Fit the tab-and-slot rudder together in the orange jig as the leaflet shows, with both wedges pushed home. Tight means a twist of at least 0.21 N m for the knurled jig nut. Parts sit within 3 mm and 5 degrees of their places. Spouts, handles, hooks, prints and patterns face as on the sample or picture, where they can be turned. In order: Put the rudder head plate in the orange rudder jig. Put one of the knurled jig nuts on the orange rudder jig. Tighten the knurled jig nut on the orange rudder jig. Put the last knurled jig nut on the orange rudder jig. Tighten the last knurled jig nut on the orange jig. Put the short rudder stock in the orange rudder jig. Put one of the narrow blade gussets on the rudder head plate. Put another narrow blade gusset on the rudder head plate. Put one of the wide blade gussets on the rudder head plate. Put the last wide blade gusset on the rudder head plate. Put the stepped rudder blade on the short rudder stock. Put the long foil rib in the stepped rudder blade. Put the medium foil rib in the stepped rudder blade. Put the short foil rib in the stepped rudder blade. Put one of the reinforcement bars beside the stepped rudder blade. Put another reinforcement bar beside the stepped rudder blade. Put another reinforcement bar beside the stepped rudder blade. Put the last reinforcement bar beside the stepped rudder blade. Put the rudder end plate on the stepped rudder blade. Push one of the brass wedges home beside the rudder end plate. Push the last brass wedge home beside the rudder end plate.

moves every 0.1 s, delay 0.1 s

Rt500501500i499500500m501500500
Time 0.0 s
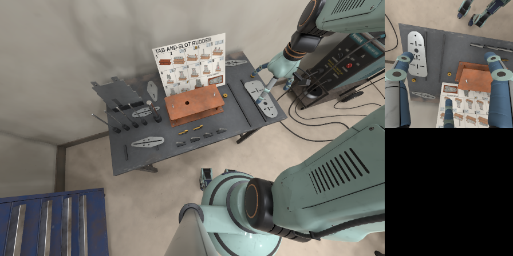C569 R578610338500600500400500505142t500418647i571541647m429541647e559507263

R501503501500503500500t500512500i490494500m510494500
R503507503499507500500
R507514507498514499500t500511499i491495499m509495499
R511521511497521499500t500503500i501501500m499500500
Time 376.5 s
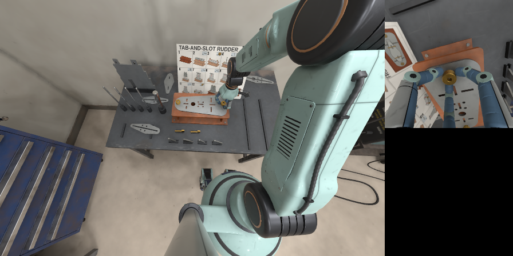C569 R545657348500600500427500432030t500478646i519513646m479513647e550526294

Ri506502500m494503499
Rm499501500
hold
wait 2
R507499498
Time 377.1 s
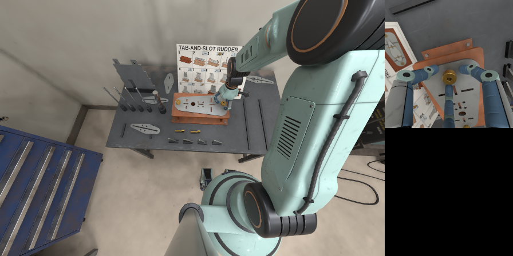C569 R545657348500600500427500432047t500469646i527515646m473516646e550526294

R514499497
R518499503
R518500509t500500501m501499500
R520501505m505494499
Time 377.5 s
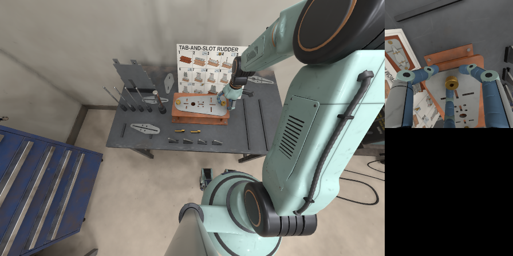C569 R550657349500600500427500432051t500469646i527515646m467521648e552525294

R522500496m508493498
R517500487m510495498
R508500481m509498498
R497501481500500500500
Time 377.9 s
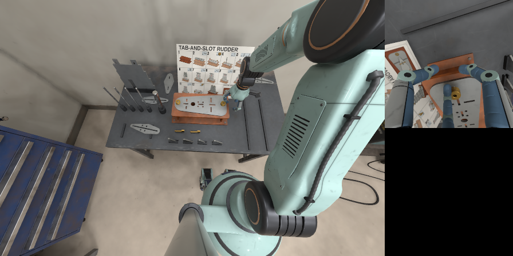C569 R558657346499600500426500432045t500469647i527515646m472511646e556525294

R487501485m503503500
R480501494m499506501
R478501504m496508502
R483501514m491508504
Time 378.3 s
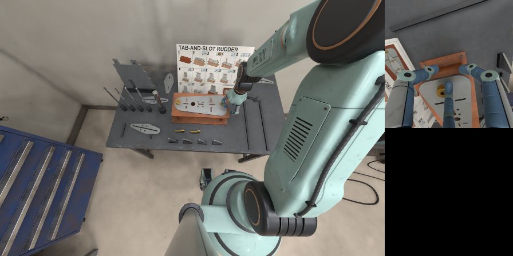C569 R552657342499600500426499432039t500469647i527515646m484512643e554523291

R490501520m488506504
R502501521m486502504
R513501518m485496503
R520501509m490489501
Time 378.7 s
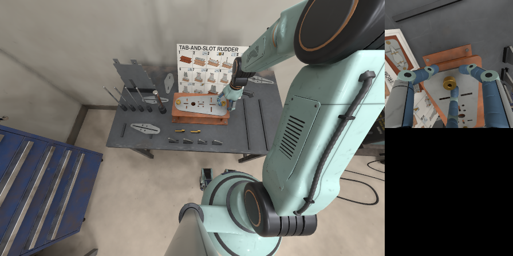C569 R550657348499600500427499432053t500469647i527515646m473530647e553525294

R523501499m499486499
R518500488m507487498
R509500481m511491498
R497500482m509495498
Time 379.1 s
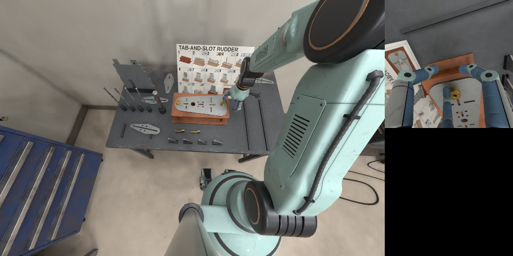C569 R558657346499600500426499432051t500469647i527515646m464513647e556525294

R487501485m510501499
R480501493m506506500
R478501502m501510502
R482502513m493512504
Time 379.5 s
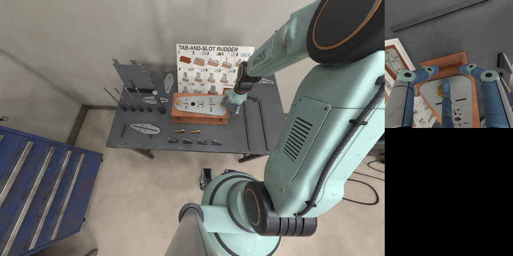C569 R553657342499600500426499433037t500469647i527515646m484506642e554523291

R489502520m487510506
R501502522m480509507
R511503520m475501508
R519503513m474494506
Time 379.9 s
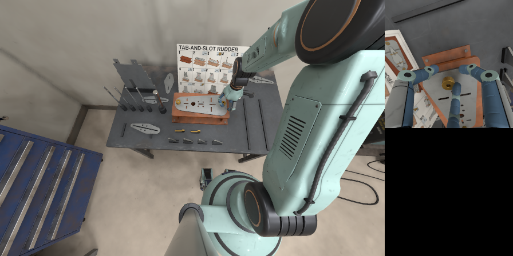C569 R551657347499600499427499432048t500469647i527515646m486531644e553525294

R522502504m480483504
R519501492m495476501
R512501482m510481499
R499500481m517485497
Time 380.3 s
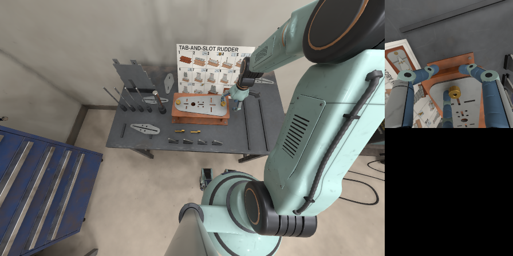C569 R557657346499600500426499432060t500469647i527515646m451518649e556525293

R487500484m517491497
R480501492m516499497
R478501501m509507500
R482501511m501513503
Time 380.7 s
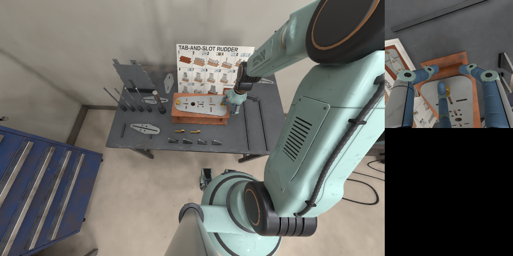C569 R553657342499600500426500433041t500469647i527515646m478496641e554523291

R489502518m493516506
R500503520m484518509
R509503518m476521511
R515503509m469520512
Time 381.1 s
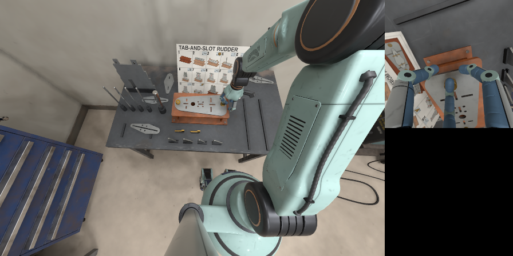C569 R551657348499600500426499432032t500469647i527515646m493506637e553525294

R518504498m468519510
R514504488m471517507
R506504482m478514504
R495504481m488514502
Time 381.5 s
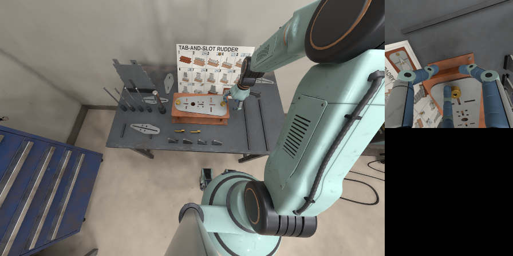C569 R558657347498600501426499433052t500469647i527515646m463514648e556525293

R484503484m494513502
R468502501m499518502
R457501516m500526503
R467502513m500529503
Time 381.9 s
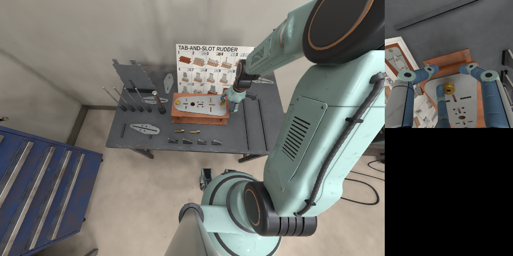C569 R550657346499600501425500434054t500469647i527515646m458508648e553524292

Rm510507499
R500500501m512493498
Rm511489498
R500500501m507491498
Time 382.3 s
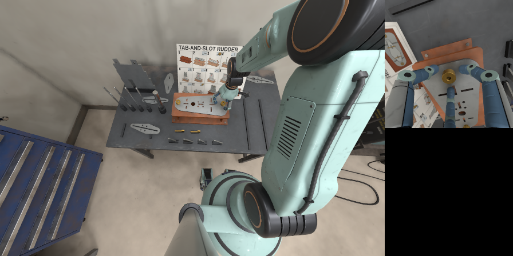C569 R545657348499600500426500432052t500469647i527515646m468522648e550526294

R507500499
R515501498
R518501503
R518501509
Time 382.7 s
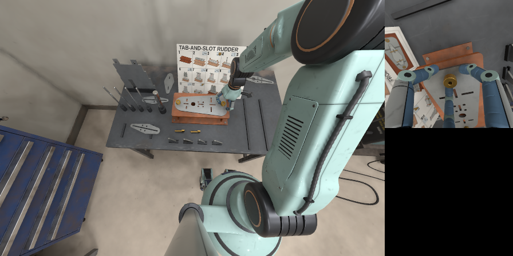C569 R549657348499600500427499432049t500469647i527515646m470519647e552525294

R520501505m505495499
R522500496500500500500m508494498
R517500487m508496498
R507500482m507498499
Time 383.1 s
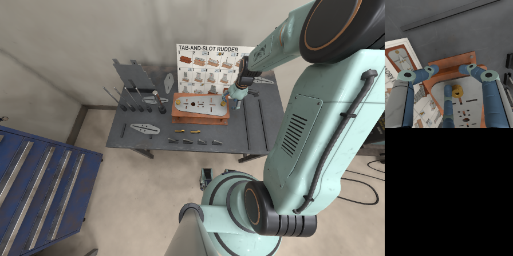C569 R557657348499600500426499432047t500469647i527515646m471514647e555526295

R496501482m504502500
R487501485
R480501494m499506501
R478501503m495508502
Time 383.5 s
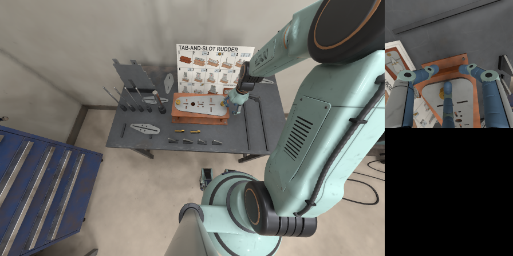C569 R555657342499600500426499432040t500469647i527515646m481510644e555523292

R482501513m490508503
R490502520m486506504
R502501522500500500500m485502503
R513500519m485495503
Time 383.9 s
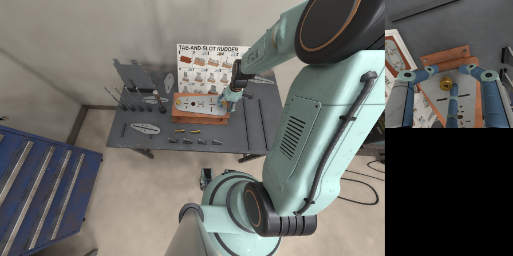C569 R549657346499600500427499432048t500469647i527515646m479527646e553525294

R520501509m491489501
R522501498m500488500
R517500488m506490499
R509500482m509494498
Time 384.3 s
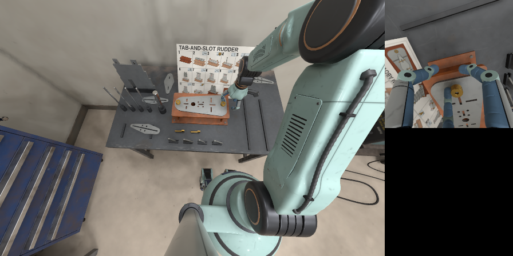C569 R557658348499600500427499432053t500469647i527515646m462517648e555526295

R497501482m510495498
R487501484m511501498
R480501492m507506500
R477502502m502512502
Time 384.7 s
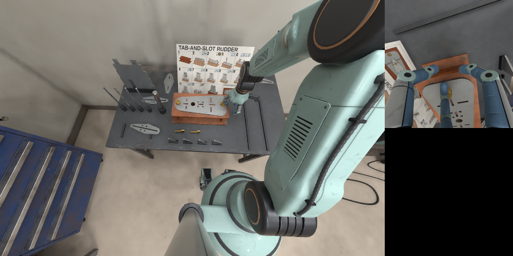C569 R555657342499600500426499433041t500469647i527515646m477503643e555523292

R481502512m494514505
R489502520m486513507
R501502522m480511508
R511503520m473503508
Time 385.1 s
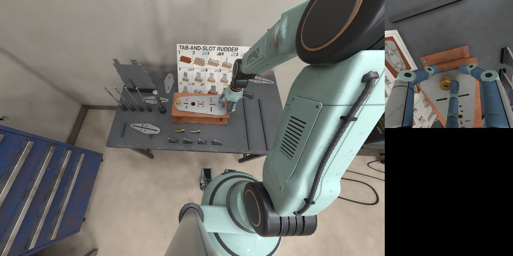C569 R550657346499600499427499432041t500469647i527515646m492522641e553525294

R518503512m469496508
R521503506m468489507
R517505499m470484506
R509505491m471480505
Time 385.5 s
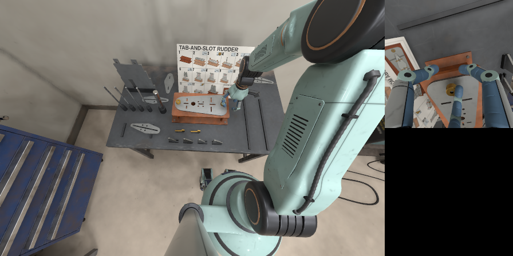C569 R557657347498600499428498431051t500469647i527515646m483535644e556526295

R497505487m473483503
R486505488m479490502
R479506496m483497502
R475505506
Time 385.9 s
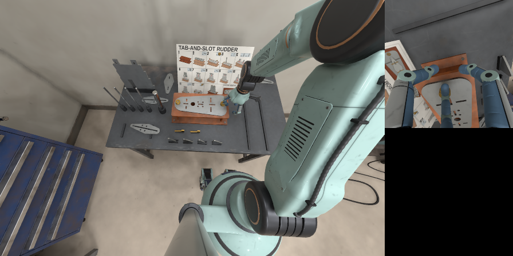C569 R555657342498600500427499432044t500469647i527515646m472503644e555523292

R472503517m478513505
R472501524m470518508
R480502519m461522510
R490505509m459524510
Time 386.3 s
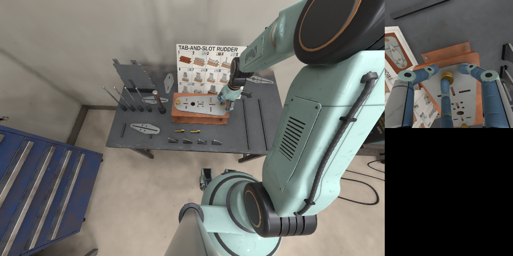C569 R546656348499600500427499432037t500469647i527515646m483501640e551524293

Rm460525508
Rm471521506
Rm512501499
Rm524493498
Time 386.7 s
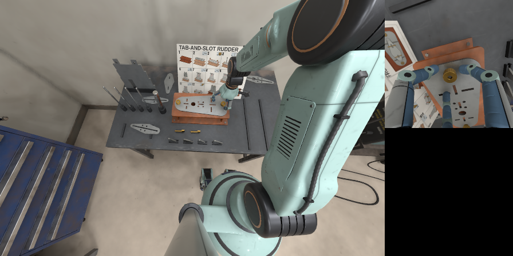C569 R545657348499600500427499432064t500469647i527515646m447524649e551526294

Rm522492498
Rm512495498
R500500500
hold
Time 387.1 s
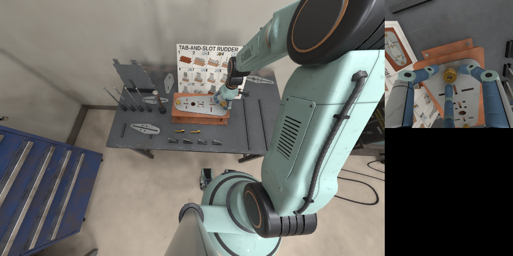C569 R545657348499600500427499432048t500469647i527515646m471516647e550526294

hold
R508501497
R515503495
R518502501
R517501508
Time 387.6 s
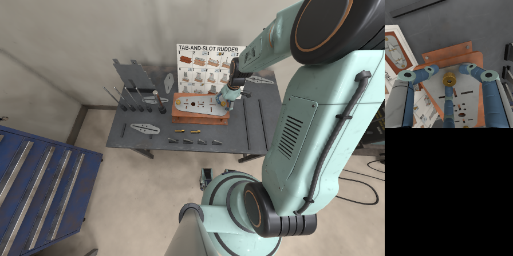C569 R548658347499600500427499432048t500469647i527515646m471517647e552525294

R520501506m506495499
R522501497m510493498
R518500487m512495498
R509500481m511497498
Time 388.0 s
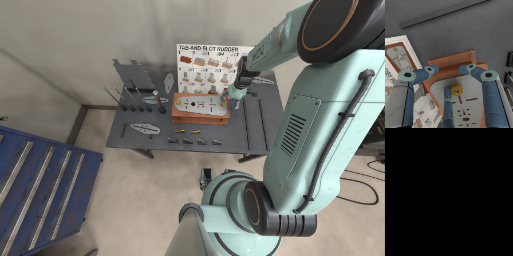C569 R556658349499600500427499432050t500469647i527515646m467516647e556526295

R497500482m506500499
R487501486m503502499
R480501495m500503500
R478501504m497504501
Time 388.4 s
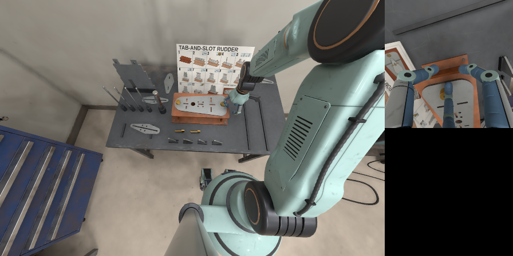C569 R556658342499600500427499432041t500469647i527515646m480512645e555523292

R476499515m493504503
R477498522m490503503
R485498518m488500503
Rm491499501
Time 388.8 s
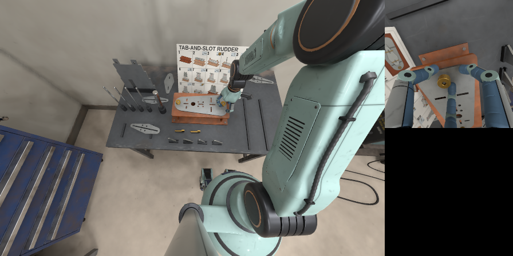C569 R546657346499600500427499432044t500469647i527515646m479518646e551525294

Rm497499500
Rm500499500
hold
R499502501
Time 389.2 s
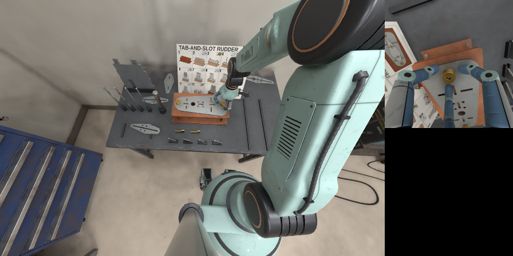C569 R545657348499600500427499432047t500469647i527515646m472516647e550526294

R499504502t500506500i496498501m504497500
Rm505497500
Rt500506500i496498500
R500500500t500506500i495497500m505497500
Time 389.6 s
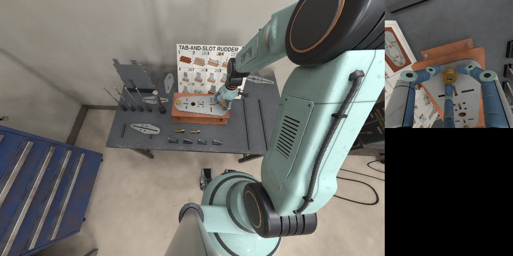C569 R545658348499600500427499432040t500473647i525514647m475514647e550526295

Rt500506500i495497500m505497500
Rt500506500i495497500m505497500
Rt500506500i495497500m505497500
Rt500506500i495497500m505497500
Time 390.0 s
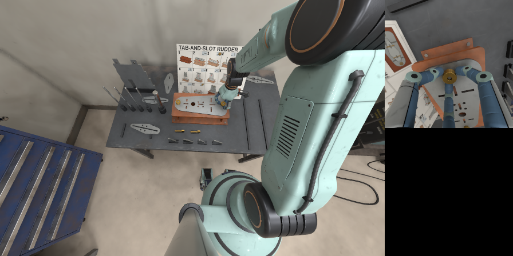C569 R545658348499600500427499432028t500480647i519511647m480511647e550526295

Rt500501499i499499499m505497499
Rt500507497i492495496m507496497
Rt500512494i485491492m514492492
Rt500513494i485491492
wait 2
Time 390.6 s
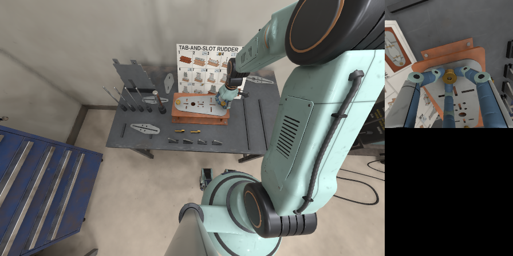C569 R545658348499600500427499432022t500482647i517510647m483509647e550526295

R500500500500514500500
R500500500500528500500
R500500500500533500500
R500500500499533500500
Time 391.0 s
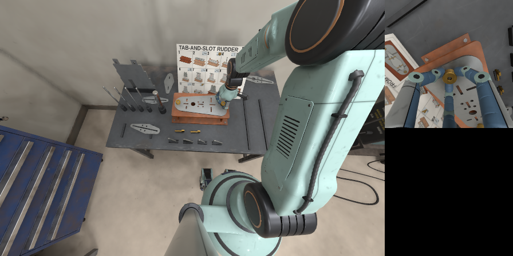C569 R545658348499600500411499454022t500483647i518510647m484510646e550526295

R500500500499533500500
R500500500500534500500
R499499500500533500500
R499499500500533500500
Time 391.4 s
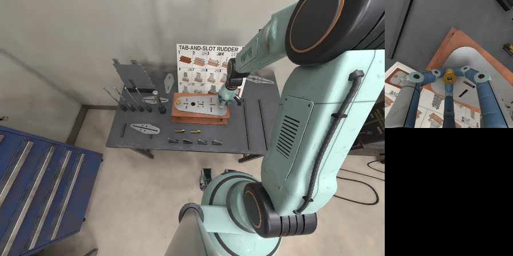C569 R545658348499600500400499502022t500482647i518509647m484510646e550526295

R499500500500534500500i484493492m513491493
R499500500500534500500t500514494i482492491m514490492
R499499501499533500500t500516492i480491489m516489490
R499499501499533500500i480490489m518489489
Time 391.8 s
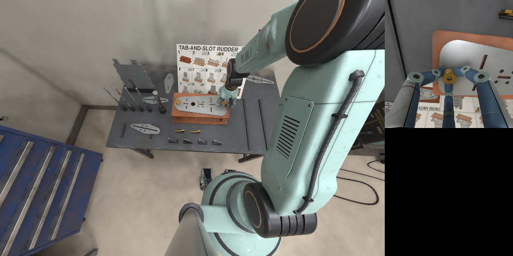C569 R545658348499600500414499550022t500482647i517510647m483509646e550526295

R500500501500533500500
R500499501500533500500
R499499501500533500500
R499499501500533500500
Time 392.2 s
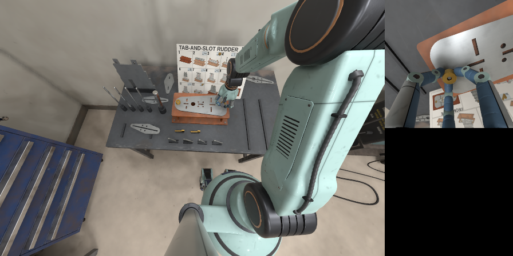C569 R545658348499600500448500586021t500482647i517510646m484509646e550526295

R500499501500533500500
R500499501500533500500
R500499502500534500500
R500499502500534500500
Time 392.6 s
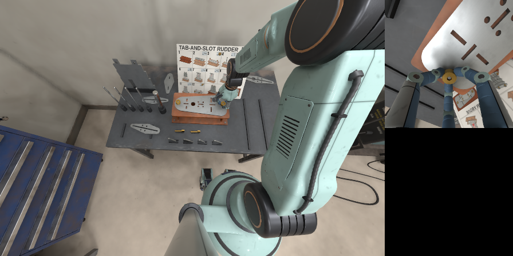C569 R545658348500600500496500600021t500482647i517510646m484509646e550526295

R500499502500534500500
R500499502500533500500
R500499502500533500500
R500499501500534500500
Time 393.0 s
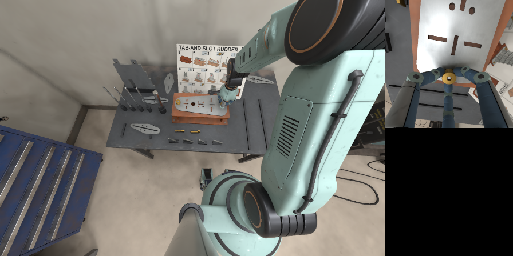C569 R545659348499600499544501590021t500482647i517509646m483508646e550527295

R500499501500533500500
R500499502500533500500
R501499502500533500500
R501499502500533500500
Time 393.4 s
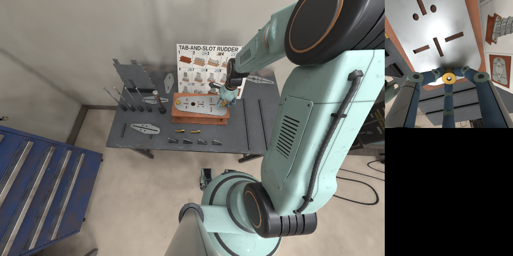C569 R544659348499600499582501557021t500482647i517509646m484509646e550527295

R500499502500534500500
R500499502500534500500
R501499502500534500500m515487490
R500500500500500500500
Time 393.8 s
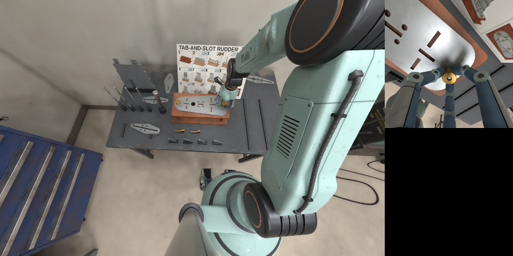C569 R544659348499600499599501511022t500482647i519506646m486512646e550527295

Ri478496490m514484490
hold
hold
Ri479495490m514484490
hold
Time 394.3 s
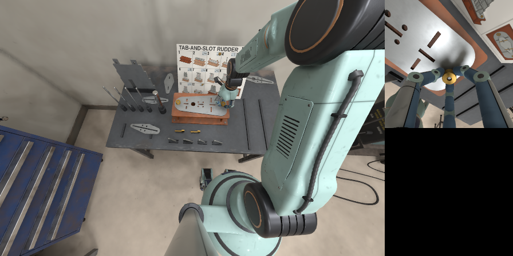C569 R544659348499600499598501518022t500482647i518507646m485511646e550526295

R500500500500507500500t501520490i475493487m518481487
R500500500500517500500t501521489i474493486m519480486
R501500500500523500500
R501500500499525500500i473495486m519479485
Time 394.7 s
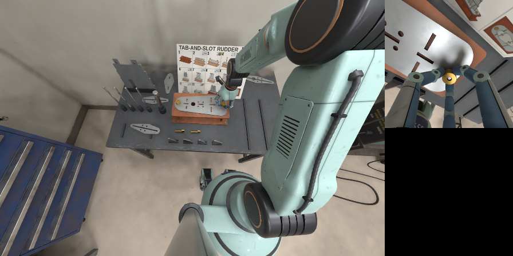C569 R544659348499600500600501502021t500483647i518506646m484510646e550526295

R501500500499526500500t501520489i472496485m520482485
R501500500500526500500i471498485
R501500499500519500500i470500486m520480485
hold
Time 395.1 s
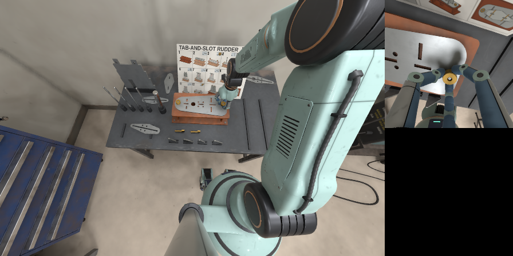C569 R544659348498600500594501467021t500484646i519503646m484510646e550527295

Rt501519490i469502486m518478485
Rt501519490i469503486
R500500500500500500500
Rt501519490i468504485m518477485
hold
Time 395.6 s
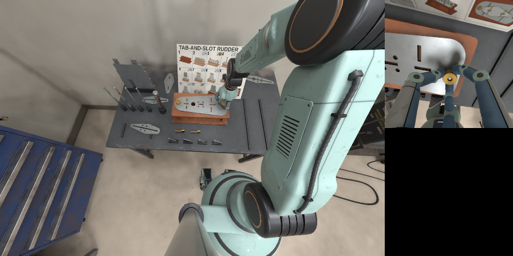C569 R544659348498600499593501464021t500484646i519504646m484511646e550527295

hold
R501500499
R500500500500500500500t501518490i468504485m518476484
hold
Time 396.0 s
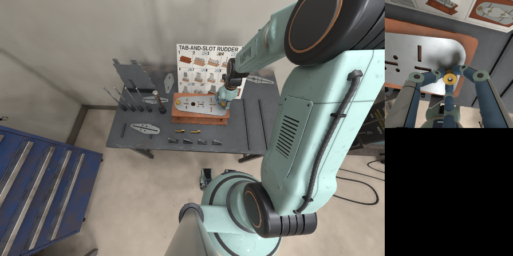C569 R544659348498600500593501464020t500484646i519504646m483511646e550527295

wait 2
Rt501512494i479501491m515485490
Rt500503499i495500499m503496499
Rt500498500i501501500m499501500
Rt500496500i503502500m497501500
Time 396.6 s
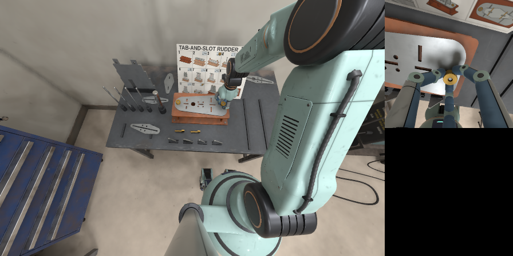C569 R544659348498600499594501465022t500484646i519505646m483512647e550527295

Rt500492500i504505500m494502500
Rt500480500i514513500m484508500
Rt500483500i513513500m487506500
Rt500489500i508509500m492504500
